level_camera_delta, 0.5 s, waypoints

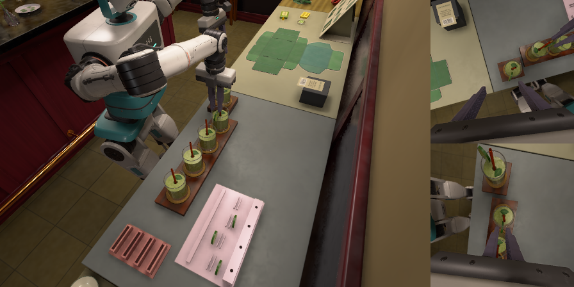R -12 603 683, 0 100 0, 91 0 -42, 18. L -1 536 937, 14 98 -10, -55 0 -84, 92. Camera 760, -2 77 64, 100 3 0

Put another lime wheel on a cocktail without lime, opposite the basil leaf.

R500492500500500500482 L500500500
